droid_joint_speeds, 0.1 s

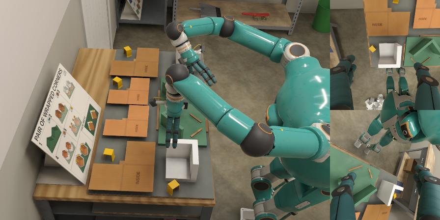R joints 108 55 -59 77 -44 107 110, 456 -97 254, -55 39 -74, -43 62 65, 126, tips 0 -75 146, 12 74 147, -12 74 147. L joints 138 63 -94 78 -63 97 -47, 557 196 289, 0 0 -100, 0 -100 0, 126, tips 0 75 145, 12 -74 147, -12 -74 147. Torso joints 408. Base. Camera 544 1039 1228, 4 -70 -71, -100 -9 4

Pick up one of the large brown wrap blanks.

[0.55, -0.56, -0.63, -0.54, -0.34, -0.14, -0.93, 0.00, 0.000, 0.000, 0.000, 0.000, 0.000, 0.000, 0.000, 0.000, 0.000, -0.03, 0.00, -0.01, 0.01, 0.00, -0.02, 0.00, 0.00, 0.000, 0.000, 0.000, 0.000, 0.000, 0.000, 0.000, 0.000, 0.000, 0.008, 0.000, 0.000, 0.00]
